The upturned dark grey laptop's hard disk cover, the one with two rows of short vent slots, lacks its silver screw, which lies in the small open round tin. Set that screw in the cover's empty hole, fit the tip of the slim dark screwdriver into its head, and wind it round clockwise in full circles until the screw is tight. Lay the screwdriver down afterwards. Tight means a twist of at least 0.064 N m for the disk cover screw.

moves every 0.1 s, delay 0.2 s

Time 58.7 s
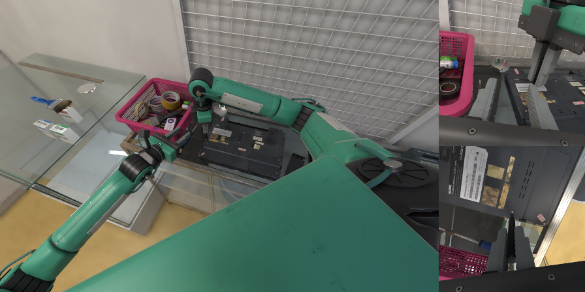C555 R484633362500600500515500401009e573602350 L465625355554517582584500445039e382632236

R500496499500497500500
R500496499500477500500
R500498498500456500500e506477510
R500498498500446500500
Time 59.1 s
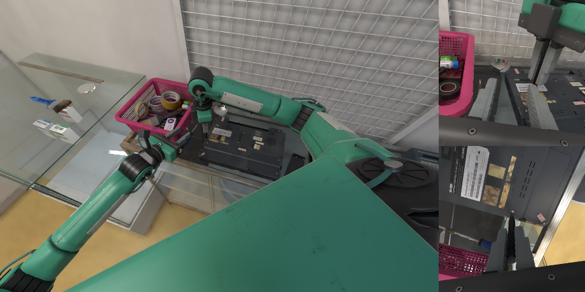C555 R484632362500600500528500404009e574601350 L465625355554517582584500445039e382632235

R500498499500445500500
R499499499500444500500
R500499499500444500500
R500499499500444500500
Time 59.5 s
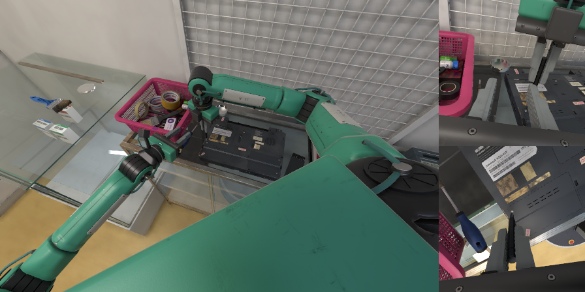C555 R484631362500600500589500455009e575593353 L465625355554517582584500445039e382632235

R501499499500444501500
R501499498500444501500
R500499497501445500500
R500499498501444500500
